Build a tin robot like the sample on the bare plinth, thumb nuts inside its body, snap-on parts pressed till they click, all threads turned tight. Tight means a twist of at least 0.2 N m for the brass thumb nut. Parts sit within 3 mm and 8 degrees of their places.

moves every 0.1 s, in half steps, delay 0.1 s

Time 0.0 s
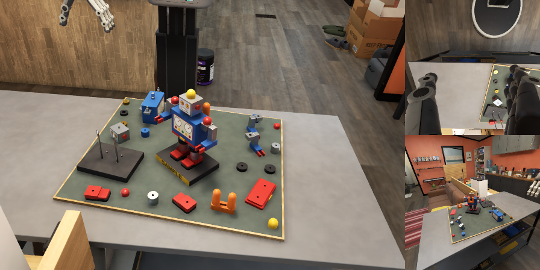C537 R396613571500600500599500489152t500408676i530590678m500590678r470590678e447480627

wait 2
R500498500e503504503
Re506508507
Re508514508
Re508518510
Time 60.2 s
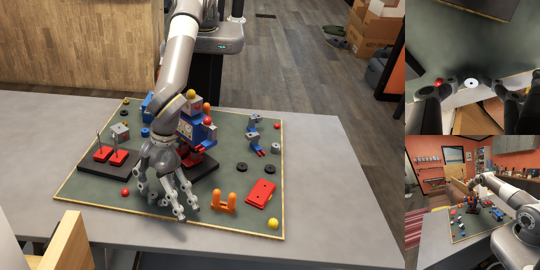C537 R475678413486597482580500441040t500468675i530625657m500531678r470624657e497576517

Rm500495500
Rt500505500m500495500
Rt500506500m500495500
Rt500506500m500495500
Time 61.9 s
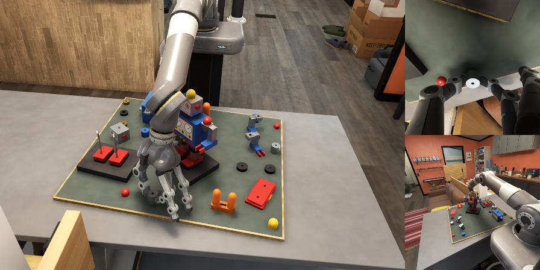C537 R474676413486597482581500441022t500477676i530604672m500522678r470605672e497574517

R457436546r500495502
R450432555r500495502
R445430560i500497501r500495502
R443430562
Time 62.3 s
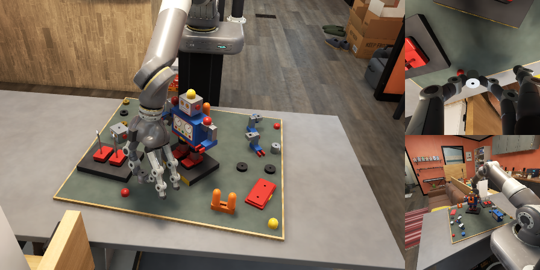C537 R466663423486597481581500441022t500477676i530596676m500522678r470598675e493557525

R443430562
R445430562
R447436560
R450446555
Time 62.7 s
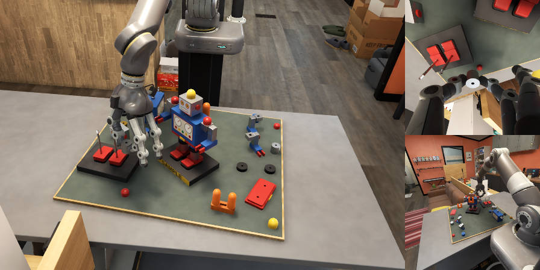C537 R453647436486597481581500441022t500477676i530594676m500522678r470595676e488540536

R459468543
R471488531
R485506517
R493512507
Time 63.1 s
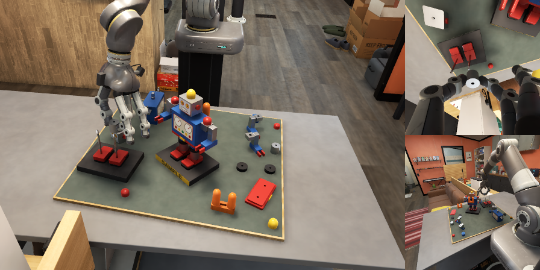C537 R445640446486597481581500441022t500477676i530594676m500522678r470595676e485533544

R498510502
hold
R500500500
hold
hold
